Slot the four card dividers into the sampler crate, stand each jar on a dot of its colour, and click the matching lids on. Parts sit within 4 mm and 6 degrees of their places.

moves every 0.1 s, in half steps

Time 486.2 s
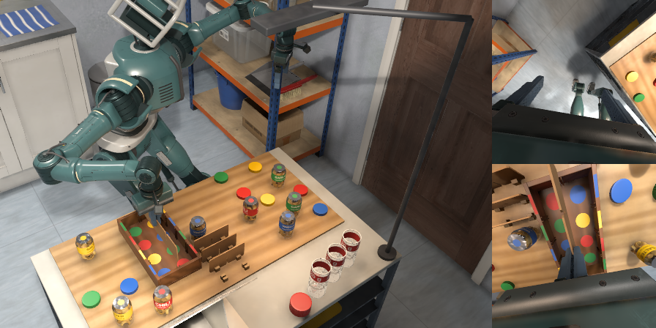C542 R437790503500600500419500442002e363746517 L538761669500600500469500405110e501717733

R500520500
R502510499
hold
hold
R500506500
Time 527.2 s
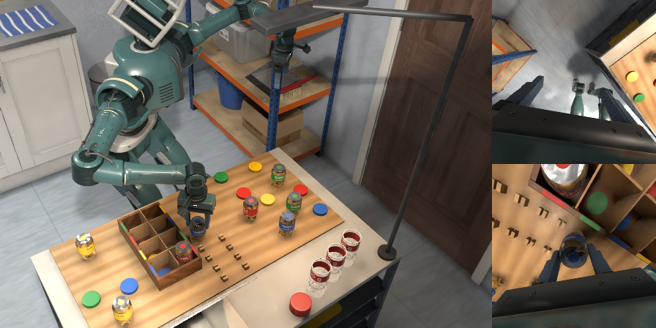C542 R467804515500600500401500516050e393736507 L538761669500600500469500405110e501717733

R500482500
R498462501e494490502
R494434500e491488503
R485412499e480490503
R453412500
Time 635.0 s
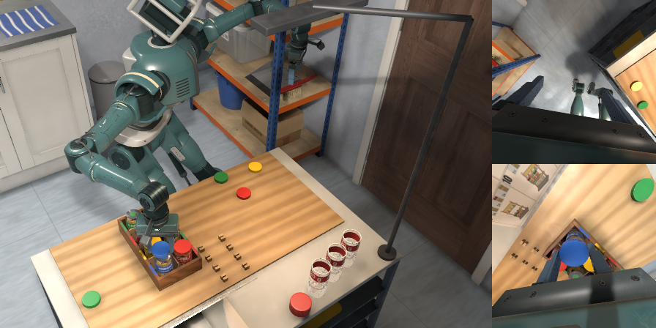C542 R445785474500600500400500495050e386737520 L552761676500600500468500405110e516718740

hold
R500518513
R501536525
R501544521
R501544508500504500500
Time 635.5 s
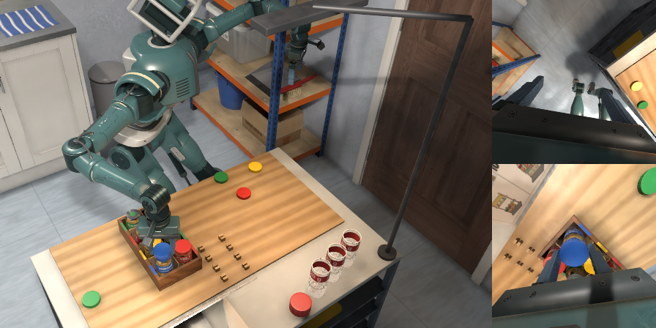C542 R445792477500600500400500495050e384738521 L552761676500600500468500405110e516718740

R500534500502524499500
R500522500502544499500
R500516500500554500500
R500514500500550500500
R502516499500532500500
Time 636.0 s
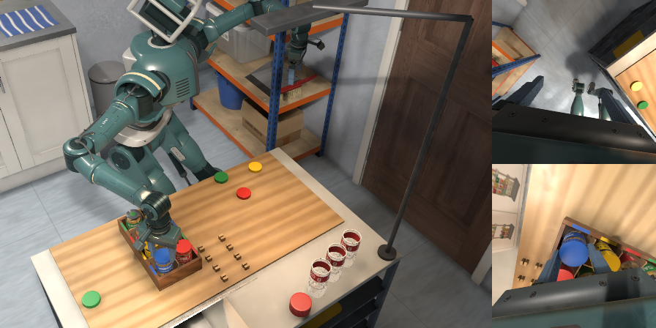C542 R445798477500600500406500533050e384737521 L552761676500600500468500405110e516718740

R500520500500516500500
R500526500
R500532500
R500532500
R500528500
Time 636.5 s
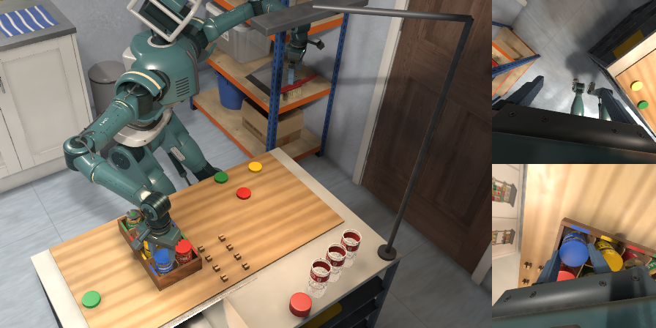C542 R445798477500600499407500537050e384737521 L551761677500600500468500405110e516718740

R500510500
R500490500e496506501
R500480500e498506501
R500476500
R500484500
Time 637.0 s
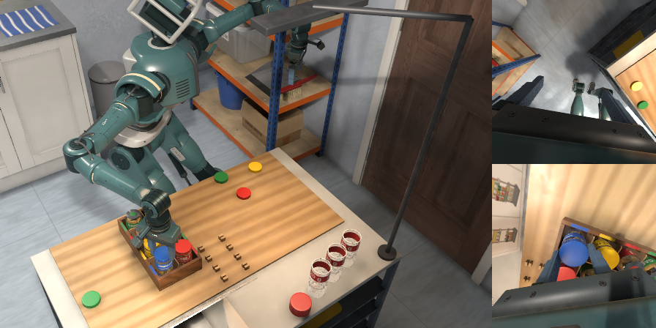C542 R445795477500600500407500537050e384738521 L552761676500600500468500405110e516718740

hold
hold
hold
R499504498
R499510496
R499514498
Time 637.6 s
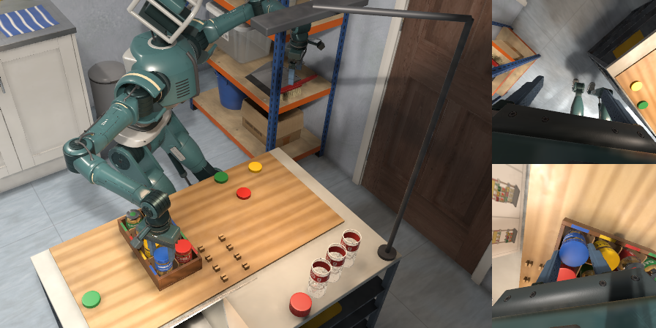C542 R444796477500600500407500537050e384738521 L552761676500600500468500405110e516718740

R500514500
R500512500
R500510500500500500511
hold
hold
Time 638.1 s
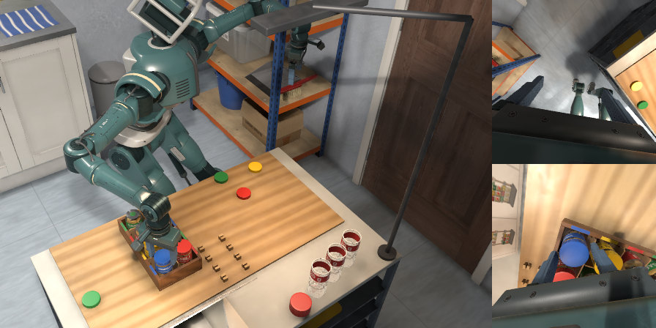C542 R444799477500600500407500537061e384738521 L552761676500600500468500405110e516718740

hold
R500498500
R500484500
R495470498
R475458490
R450456480500500500510
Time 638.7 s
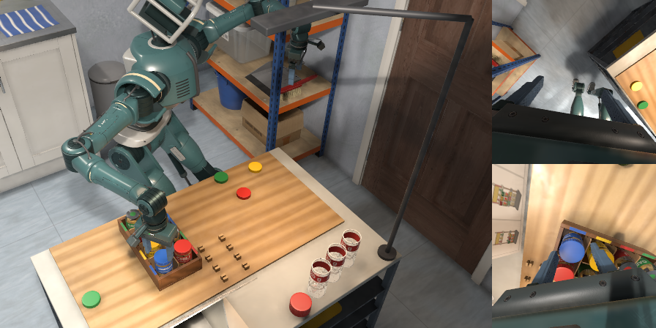C542 R441792475500600500407500536061e383738522 L552761676500600500468500405110e516718740

R425482468e467506516 Le501500502
R408512457500498500500
R398530452
R398532454500498500500
R398530454
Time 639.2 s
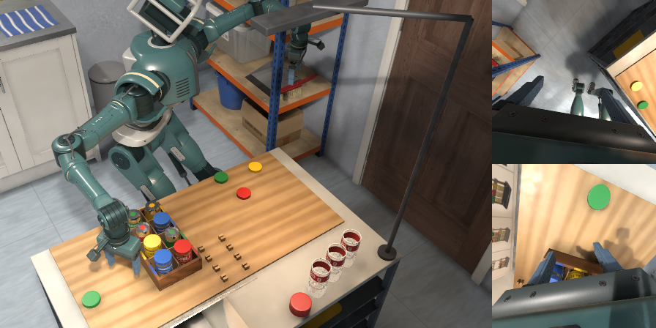C542 R416795464500600500406500535071e375739526 L552761676500600500468500405110e516718740

R398530454500498500500
R402530457e497506503
R414530461498498501500e503508501
R437536472e507506495
R462542482e511502494
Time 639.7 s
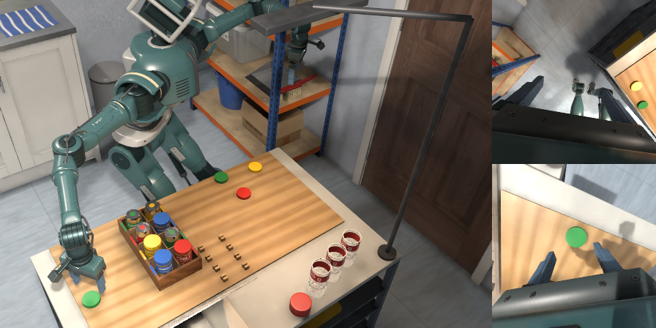C542 R395804454500600500406500534071e374739526 L552761676500600500468500405110e516718740

R482538492e511506494
R496526495
R500514500
hold
R500500500
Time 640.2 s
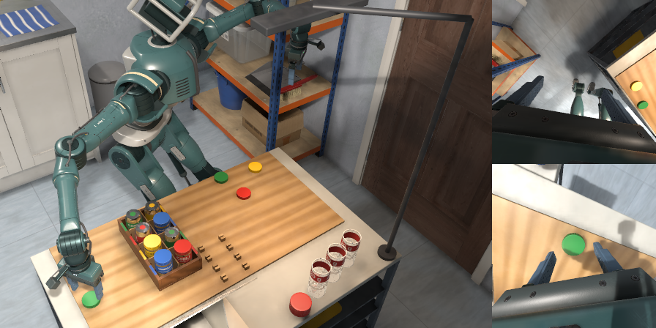C542 R393809453500600500406500534071e376740525 L552761676500600500468500405110e516718740

hold
hold
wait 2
R503500501
hold
hold
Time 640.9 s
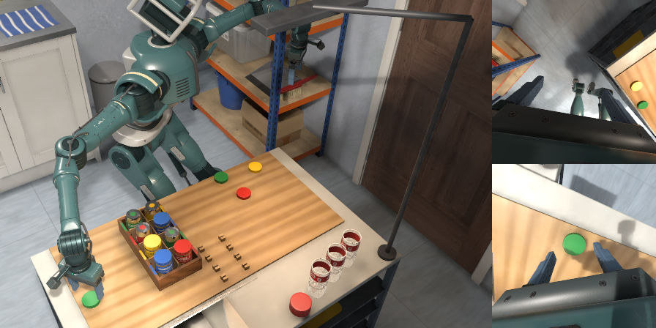C542 R393809453500600500406500534071e376740525 L552761676500600500468500405110e516718740

hold
R501516502
R503532501
R503542501
R503542501
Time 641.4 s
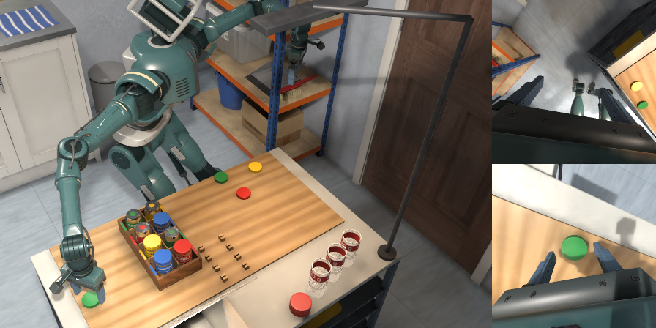C542 R394816454500600500406500534071e377741525 L552761676500600500468500405110e516718740

R503534501
R502522499500500500468
R500510500
hold
R500500500
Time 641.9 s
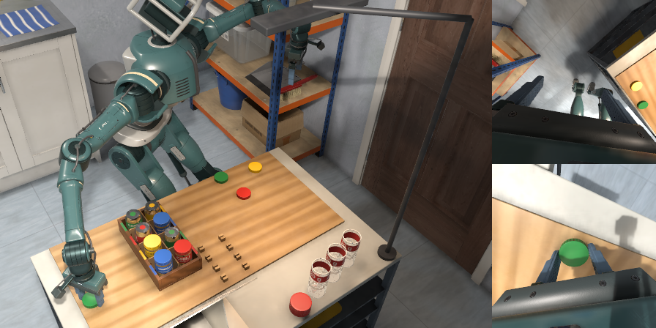C542 R394820454500600500406500534051e379741524 L552761676500600500468500405110e516718740

hold
hold
R500498500
R501482502
R503462508500498500500
R509440531500494500500
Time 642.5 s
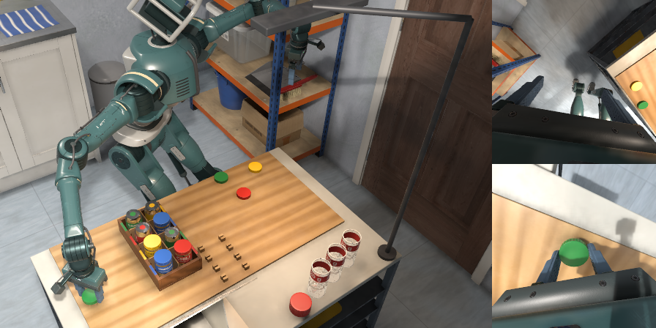C542 R395815455500600500406500533051e377740525 L552761676500600500468500405110e516718740

R518426557500490500500e431494544
R528424583500484500500e425496552
R537434602500482500500e429492557
R540442611502480499500e439490556
R541444613502480499500e452494549
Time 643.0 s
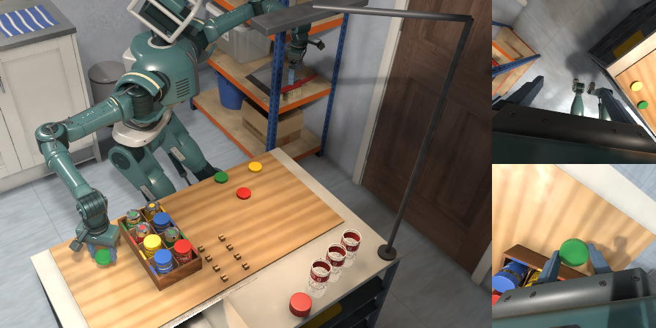C542 R403797479500600499402500518051e359738538 L552761676500600500468500405110e516718740

R543444614502478499500e460494542
R543446612503478501500e468496535
R540448611504480501500e475500530
R539450607504480499500
R533468592502482499500
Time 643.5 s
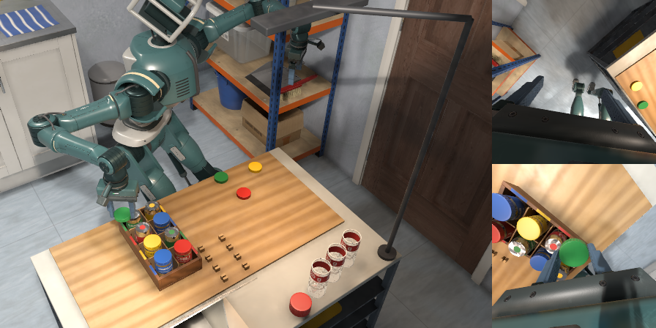C542 R413782507500600499400500500051e351737548 L552761676500600500468500405110e516718740

R528490571502486499500
R517510541
R505522515
R501520502
R502510499
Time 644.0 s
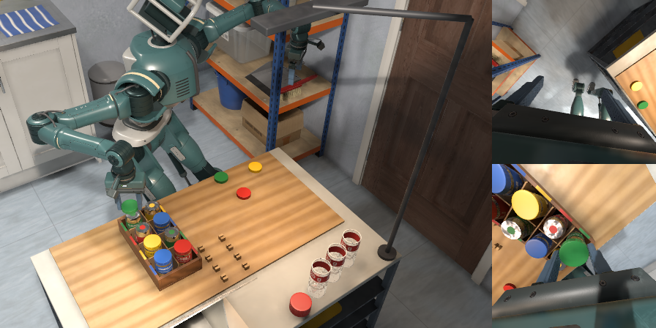C542 R416785514500600500400500496051e349737550 L552761676500600500468500405110e516718740

hold
hold
hold
R501518515e496508506
R501536527e491510512
R500544523e491506510
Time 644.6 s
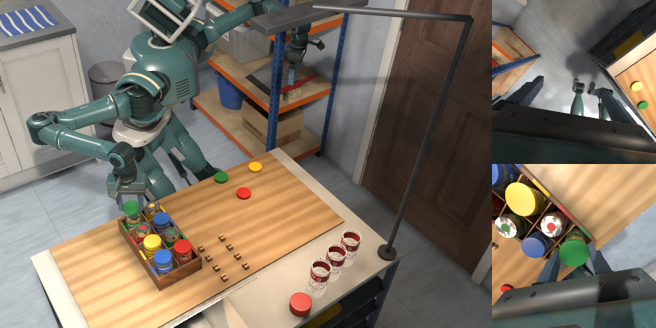C542 R416789517500600500400500496051e349738551 L552761676500600500468500405110e516718740

R499542509500504500500e497502503
R500534500500522500500e500502500 Le502500499
R499524498500544500500e500504500
R500516500500552500500e500502500
R500514500500550500500e503504497
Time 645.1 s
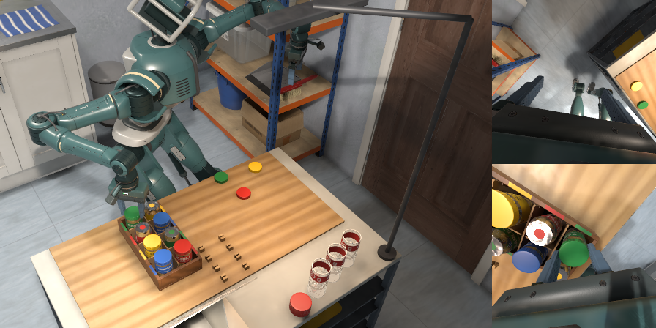C542 R416797518500600500402500521051e348739552 L552761676500600500468500405110e516718740

R502516499500532500500 Le498496501
R500520500500516500500
R500526500
R500532500
R500532500502500499500
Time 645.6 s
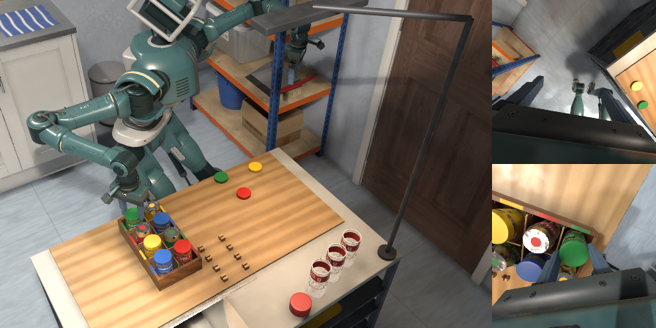C542 R416798518499600499407500537051e349738551 L552761677500600500468500405110e516718740

R500528500
R500510500
R500490500e497508503
R500480500
R501474502
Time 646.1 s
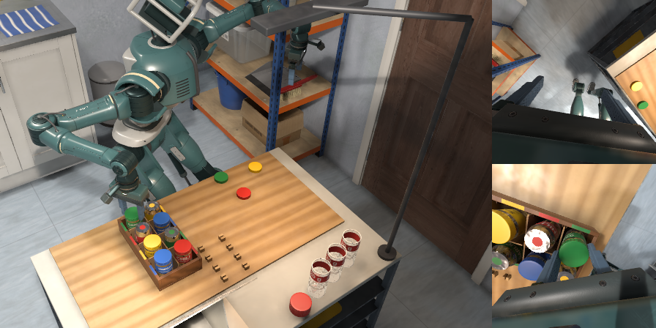C542 R416797518500600500407500537051e348739552 L552761676500600500468500405110e516718740

hold
hold
hold
R500498500
R500500500
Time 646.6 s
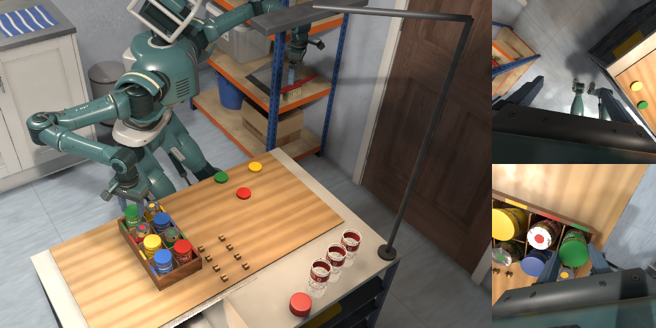C542 R416795518500600500407500537051e348739552 L552761676500600500468500405110e516718740

R499504498
R497510497
R497514499
R500516500
R500512500
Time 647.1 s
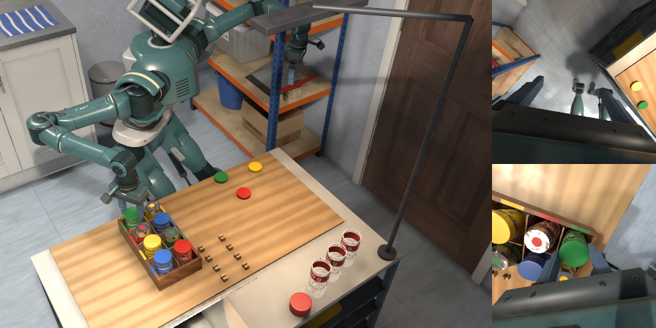C542 R416798518500600500407500536051e348738552 L552761676500600500468500405110e516718740

R500508500500500500511
R500504500
R500502500
hold
R500498500
R500482500
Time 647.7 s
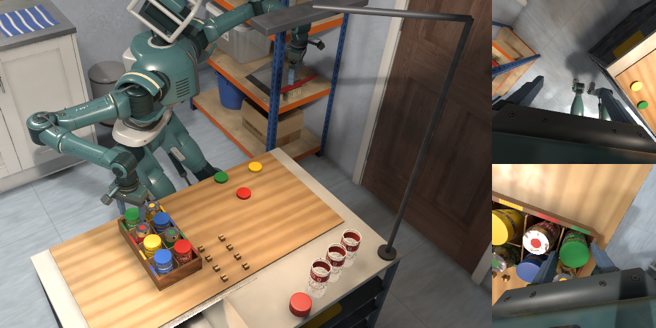C542 R416799518500600500407500537062e348738552 L552761676500600500468500405110e516718740

R503464503
R527452511500496500500e510500481
R558452524500492500510e531504455
R587476535500490500500e550500433
R607502542500488500500e570496417
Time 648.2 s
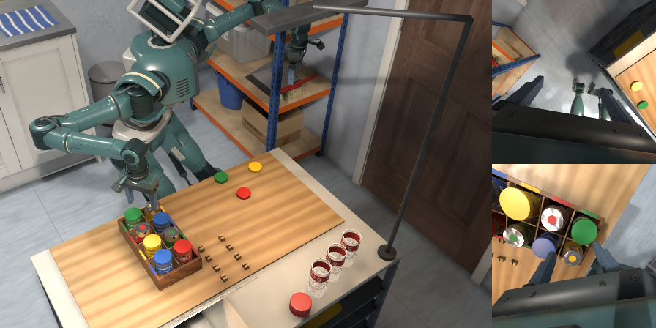C542 R426789522500600499405500532072e354738544 L552761676500600500468500405110e516718740

R614516546500486500500e587496411
R615520548500484500500e602498412
R611518554500484500500
R609518561502486499500
R600518570501486497500
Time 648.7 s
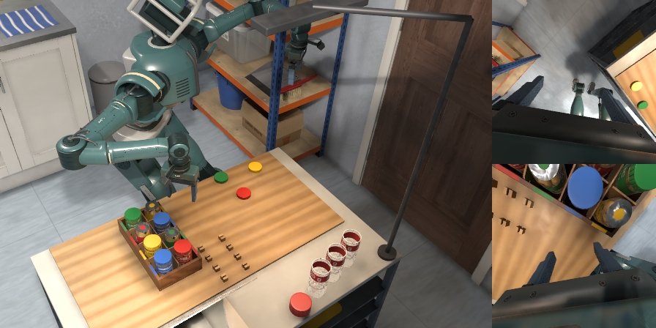C542 R456793536499600500402499519072e382737522 L552761676500600500468500405110e516718740

R589520583499484498500
R578518593499484498500
R566518602502486499500e627504480
R555518610502486499500
R548518615500486500500
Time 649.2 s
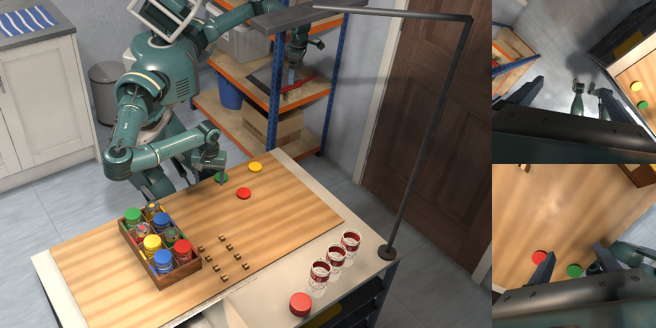C542 R475798561500600500400500506072e416739515 L552761676500600500468500405110e516718740

R541518615500486500500
R535518604502486499500
R527528582501490497500
R520540555501494497500e561516523
R510538528
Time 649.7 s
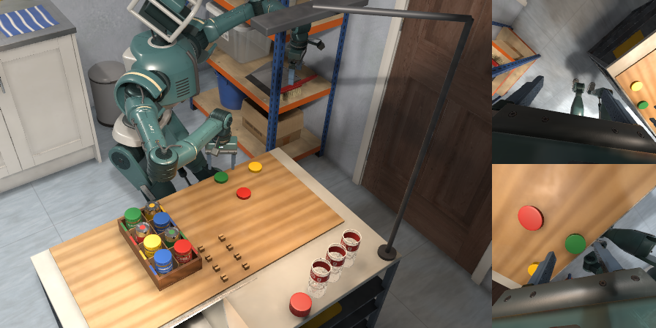C542 R483806585500600500400500496072e444744521 L552761676500600500468500405110e516718740

R503528509500498500500
R500514500
hold
R500500500
hold
R500502500
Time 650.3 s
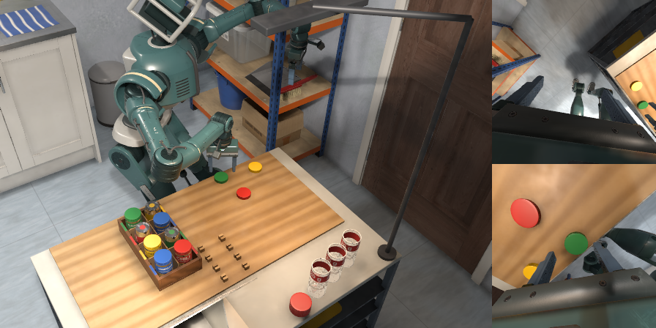C542 R483809587500600500400500495072e446745522 L552761676500600500468500405110e516718740

R497514499
R494530500
R494540500
R496542499
R497534499
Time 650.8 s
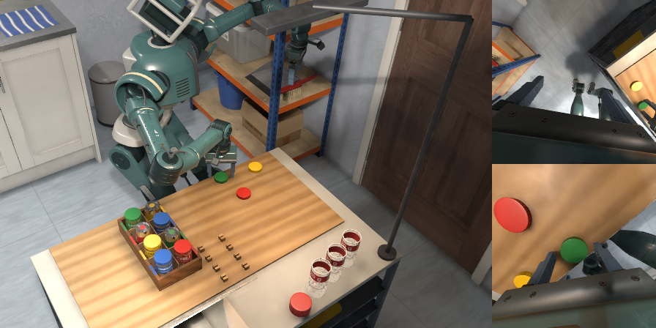C542 R482818586500600500400500495072e445749522 L552761676500600500468500405110e516718740

R500522500500500500468
R501510502
R500504500
hold
hold
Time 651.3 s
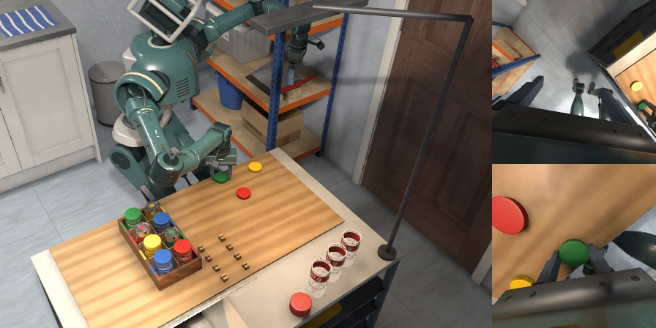C542 R482820587500600500400500495051e445750523 L552761676500600500468500405110e516718740

hold
R500496500
R499482498
R497464491
R486454460
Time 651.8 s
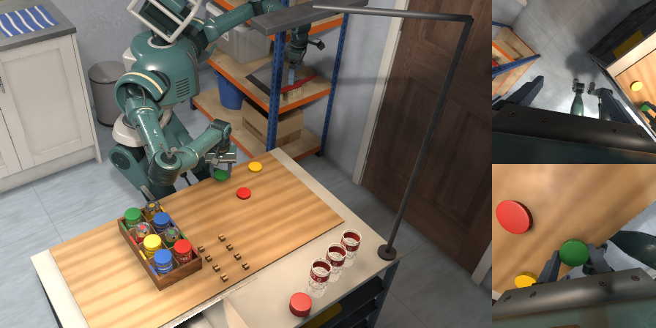C542 R482815585500600500400500495050e444749522 L552761676500600500468500405110e516718740

R471450425
R460454400
R456458390
R457460386
R457458388
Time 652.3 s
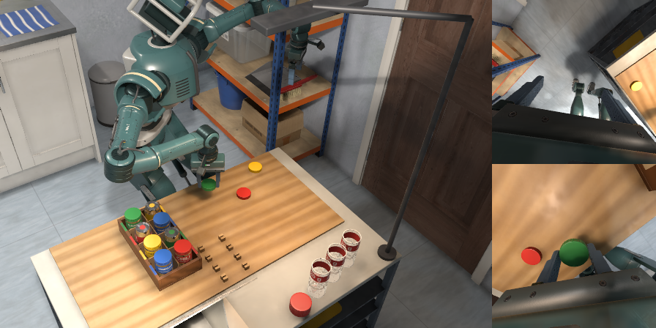C542 R472803558500600500400500495050e413741515 L552761676500600500468500405110e516718740

R457458386
R455460387
R456460388
R457460388
R457460388
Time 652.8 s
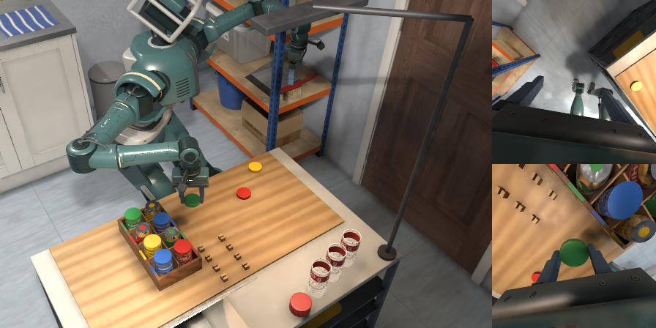C542 R460792528500600500400500495050e387737520 L552761676500600500468500405110e516718740

R457460388e456504518
R457460388e471506513
R458462394e481504507
R466470410e491500503
R472482429e497500499
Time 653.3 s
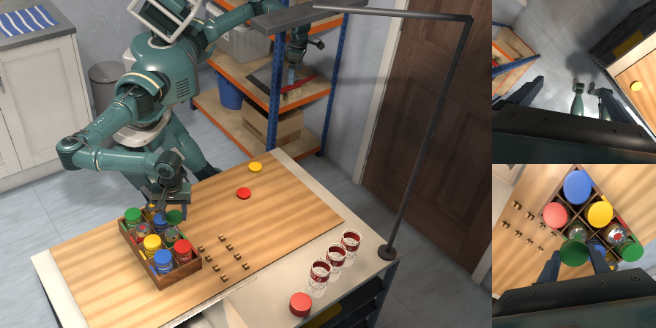C542 R450783501500600500400500495050e379738524 L552761676500600500468500405110e516718740

R484502457e499500498
R494516483e500500500
R501518496
hold
R500504500
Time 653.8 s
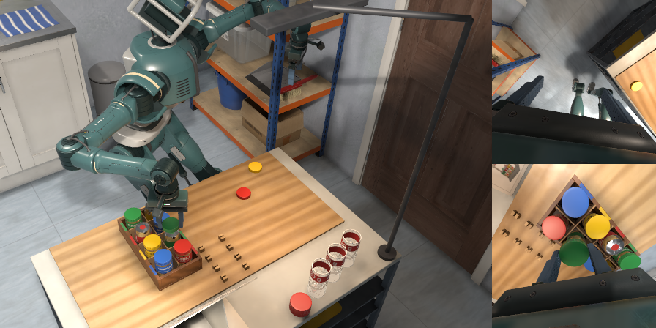C542 R449785497500600500400500495050e379738524 L552761676500600500468500405110e516718740

hold
hold
hold
R499516515
R497534527
R497544520
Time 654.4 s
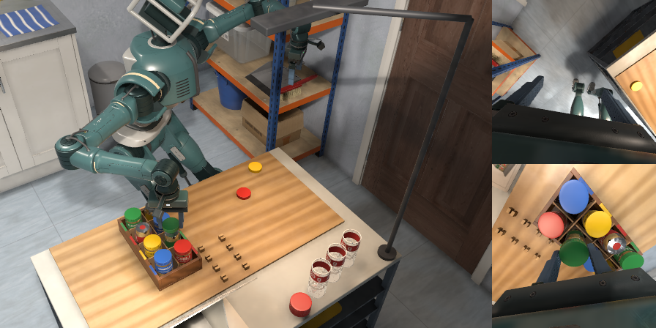C542 R448789500500600499400500495050e377738524 L552761676500600500468500405110e516718740

R500544506500504500500
R500534500502524499500
R500522500502544499500
R500514500500552500500
R502514499500550500500
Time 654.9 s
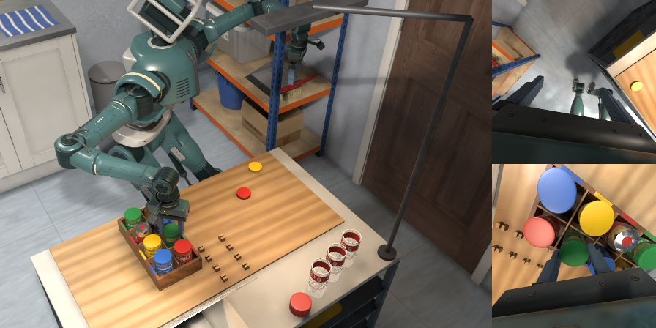C542 R448797501500600500402500521050e377737525 L552761676500600500468500405110e516718740

R500518500500534500500
R500520500500514500500
R500524500500504500500
R500530500
R500532500e500508500 Le500498500
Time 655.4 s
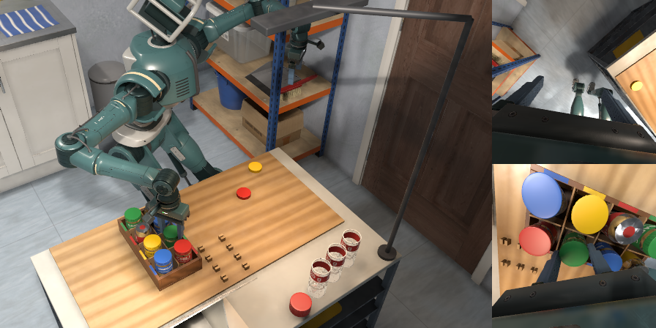C542 R448798501500600499407500537050e378737524 L551761677500600500468500405110e516718740

R500528500
R500510500
R500490500
R500480500
R500476500
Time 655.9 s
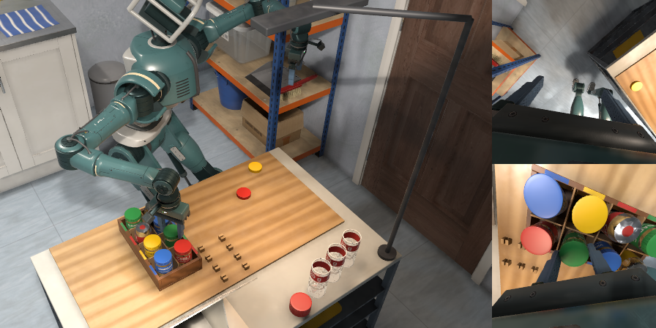C542 R448797501500600500407500537050e377738525 L552761676500600500468500405110e516718740

R500486500
R500494500
hold
hold
hold
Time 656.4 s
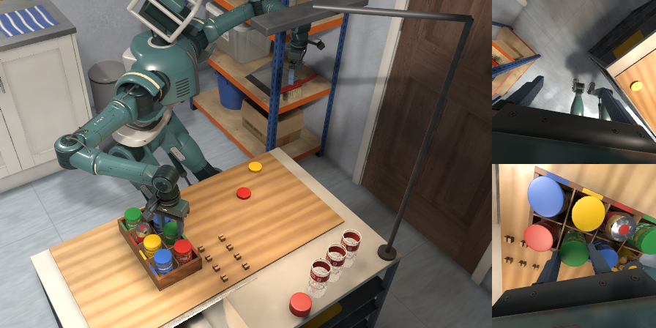C542 R448795501500600500407500537050e377738525 L552761676500600500468500405110e516718740

R499504498
R499510498
R499514498
R500516500
R502514499
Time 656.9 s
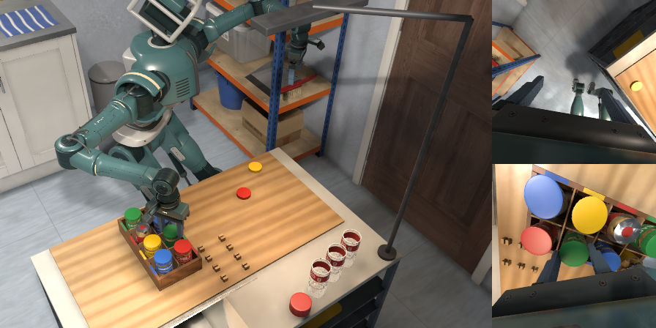C542 R448798500500600500407500537050e377738525 L552761676500600500468500405110e516718740

R502510499500500500511
R500504500
hold
hold
R500498500
R500482500
